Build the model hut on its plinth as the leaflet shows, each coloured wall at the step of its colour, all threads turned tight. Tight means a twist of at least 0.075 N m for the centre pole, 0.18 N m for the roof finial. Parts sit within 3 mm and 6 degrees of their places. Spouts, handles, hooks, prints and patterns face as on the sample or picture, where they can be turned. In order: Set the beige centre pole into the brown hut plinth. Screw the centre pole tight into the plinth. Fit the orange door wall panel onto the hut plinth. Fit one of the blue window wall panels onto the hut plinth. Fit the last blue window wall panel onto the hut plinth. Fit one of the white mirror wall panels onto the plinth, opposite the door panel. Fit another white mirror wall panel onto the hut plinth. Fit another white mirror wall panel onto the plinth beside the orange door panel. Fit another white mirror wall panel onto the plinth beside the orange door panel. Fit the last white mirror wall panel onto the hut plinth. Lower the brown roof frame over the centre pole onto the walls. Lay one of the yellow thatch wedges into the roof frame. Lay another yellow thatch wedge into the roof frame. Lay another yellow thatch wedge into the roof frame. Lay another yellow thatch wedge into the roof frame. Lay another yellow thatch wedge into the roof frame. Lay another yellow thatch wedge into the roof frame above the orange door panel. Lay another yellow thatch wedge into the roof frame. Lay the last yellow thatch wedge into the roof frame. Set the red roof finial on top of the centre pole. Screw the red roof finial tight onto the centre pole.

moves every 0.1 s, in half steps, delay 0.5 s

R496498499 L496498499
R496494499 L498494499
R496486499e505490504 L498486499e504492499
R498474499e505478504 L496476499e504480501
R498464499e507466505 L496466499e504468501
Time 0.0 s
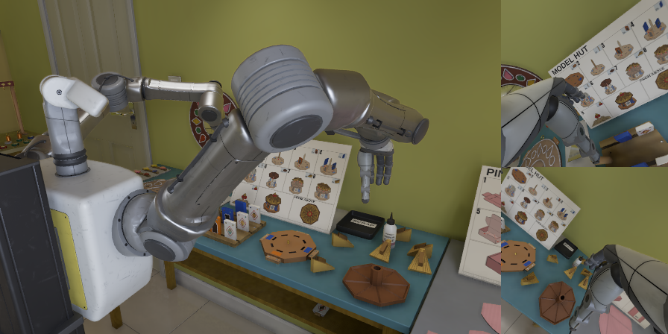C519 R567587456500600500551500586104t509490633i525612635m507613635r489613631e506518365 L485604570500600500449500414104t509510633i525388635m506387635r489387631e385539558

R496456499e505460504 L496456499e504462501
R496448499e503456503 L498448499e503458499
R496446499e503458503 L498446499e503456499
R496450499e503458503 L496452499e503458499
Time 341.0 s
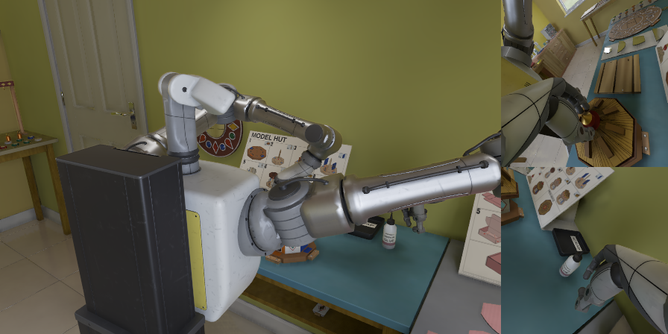C519 R615637496500600500493500600008t517533622i518568624m507547580r489544571e605550391 L525622512500600500600500504037t514476634i525423635m507423635r489457571e476548542

hold
L497500501
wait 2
L496482499t500501500i500498500m500498500
L494462500t499505500i500494500m500494500
L485444505t499508500i500491500m500491500e486468497
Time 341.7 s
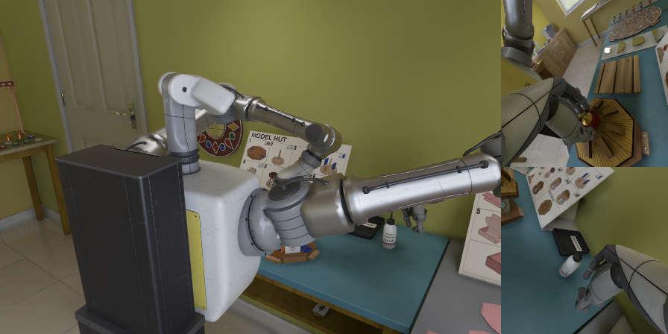C519 R615637496500600500493500600008t517533622i518568624m507547580r489544571e605550391 L525622513500600500600500505037t514476634i525423635m507423635r489457571e476548542

L474434512t498510500i500490500m500490500e474460501
L455436524t498511500i500490500m500490500e455458512
L440444536t498511500i500490500m500490500e442442509
L435448538t498511500i500489500m500489500e435444509
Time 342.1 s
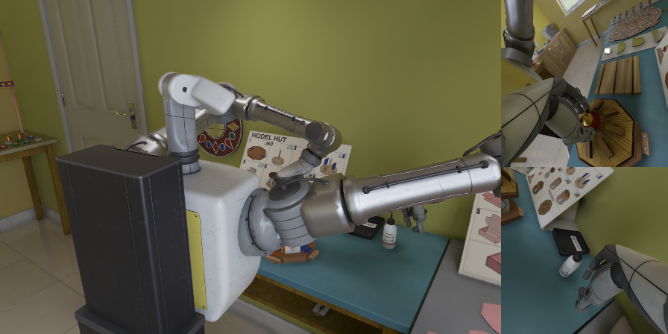C519 R616637496500600500493500600008t517533622i518568624m507547580r489544571e605550391 L525620513500600500600500505038t514477634i525422635m507422635r489457571e475548542

L437450535t498511500i500489500m500489500e438462512
L450464527t498511500i500490500m500489500e453480513
L468476518t498510499i500490500m500490500
L484486509t499508499i500492500m500491500
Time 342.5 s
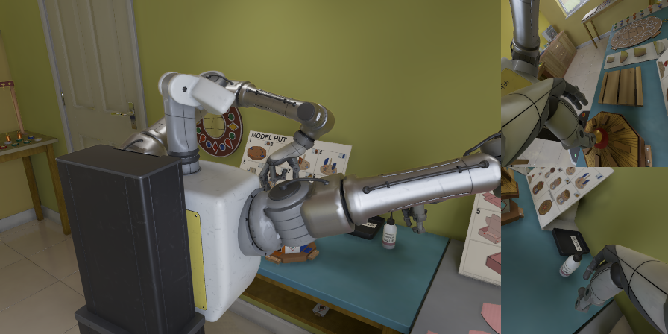C519 R616637495500600500493500600008t517533622i518568624m507547580r489544571e605550391 L519607517500600500600500504064t512489634i525409635m507409635r489457571e468539543

Li500495499
hold
Li500499500
hold
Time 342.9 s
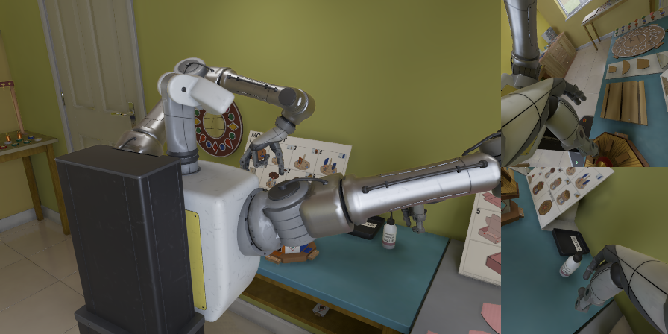C519 R615637496500600500493500600008t517533622i518568624m507547580r489544571e605550391 L507598524501600500600499504093t510504634i526394635m507395635r489457571e454529546

hold
hold
hold
hold
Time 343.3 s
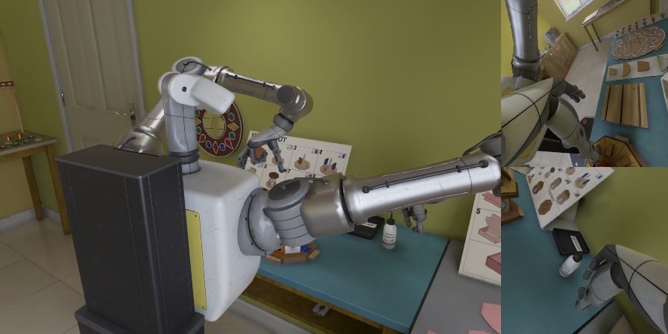C519 R616637495500600500493500600008t517533622i518568624m507547580r489544571e605550391 L506597524500600500600500504104t509510633i526388635m507388635r489457571e452529546

hold
hold
hold
hold
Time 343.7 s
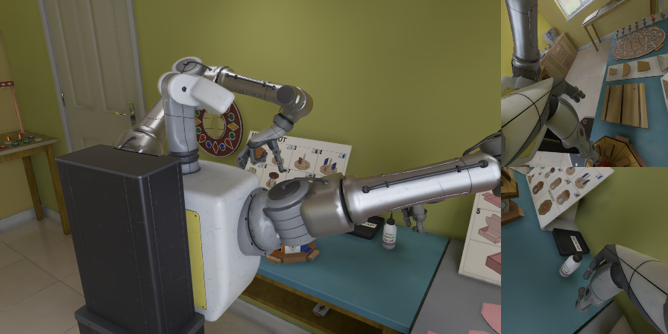C519 R615637496500600500493500600008t517533622i518568624m507547580r489544571e605550391 L506597524500600500600500505104t509510633i526387635m507387635r489457571e452529546

hold
hold
hold
hold
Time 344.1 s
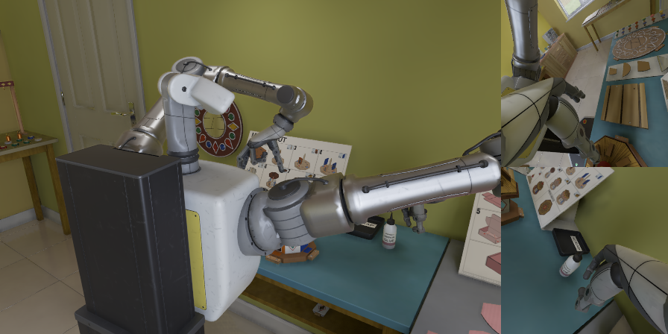C519 R615637496500600500493500600008t517533622i518568624m507547580r489544571e605550391 L506597524500600500600500505104t509510633i526387635m507387635r489457571e453529546

done
